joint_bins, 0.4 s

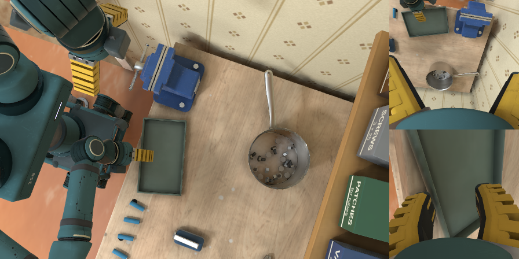R joints 18 77 47 131 42 -75 17, 452 50 932, 57 15 -81, 78 20 59, 46. L joints 57 10 88 84 -28 105 26, 419 211 1446, 0 0 -100, 0 100 0, 87. Torso joints 202. Camera 618 101 1985, -3 7 -100, 94 34 -1

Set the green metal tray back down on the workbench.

127 103 163 115 231 138 79 245 128 128 128 128 128 128 128 255 128
